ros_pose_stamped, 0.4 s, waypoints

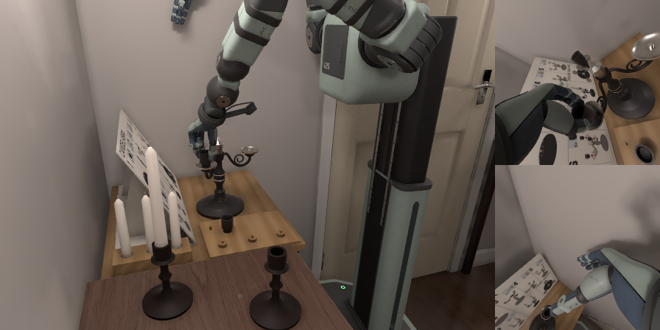R 517 -205 539, 32 33 -89, 20 -94 -28, 81, tips 13 -10 103, 18 89 104, 3 90 105, -11 90 102. L 472 41 201, -1 0 -100, -52 85 1, 25, tips 13 -22 104, 20 -60 105, 5 -60 105, -9 -34 51. Base. Camera 515 884 515, -16 -91 -38, -98 18 -1
right_pose: {position: {x: 0.5170, y: -0.2047, z: 0.5391}, orientation: {x: -0.969, y: -0.074, z: -0.176, w: 0.159}}
right_gripper: {position: 0.0806}
right_thumb: {thumb_x: 0.0125, thumb_y: -0.0104, thumb_z: 0.1033}
right_index: {index_x: 0.0178, index_y: 0.0890, index_z: 0.1043}
right_middle: {middle_x: 0.0033, middle_y: 0.0896, middle_z: 0.1053}
right_ring: {ring_x: -0.0106, ring_y: 0.0899, ring_z: 0.1022}
left_pose: {position: {x: 0.4720, y: 0.0411, z: 0.2010}, orientation: {x: 0.272, y: -0.962, z: -0.003, w: 0.003}}
left_gripper: {position: 0.0255}
left_thumb: {thumb_x: 0.0132, thumb_y: -0.0216, thumb_z: 0.1043}
left_index: {index_x: 0.0197, index_y: -0.0597, index_z: 0.1054}
left_middle: {middle_x: 0.0046, middle_y: -0.0595, middle_z: 0.1050}
left_ring: {ring_x: -0.0088, ring_y: -0.0340, ring_z: 0.0512}
base: {forward: 0.0000, left: 0.0000, turn_left: 0.000}

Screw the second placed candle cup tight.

right_pose: {position: {x: 0.5170, y: -0.2051, z: 0.5390}, orientation: {x: -0.969, y: -0.073, z: -0.175, w: 0.159}}
left_pose: {position: {x: 0.4719, y: 0.0409, z: 0.2013}, orientation: {x: -0.178, y: -0.984, z: -0.003, w: 0.002}}
left_gripper: {position: 0.0103}
left_thumb: {thumb_x: 0.0129, thumb_y: -0.0342, thumb_z: 0.1009}
left_index: {index_x: 0.0188, index_y: -0.0516, index_z: 0.1036}
left_middle: {middle_x: 0.0049, middle_y: -0.0545, middle_z: 0.1036}
left_ring: {ring_x: -0.0088, ring_y: -0.0350, ring_z: 0.0486}
base: {forward: 0.0000, left: -0.0001, turn_left: 0.000}
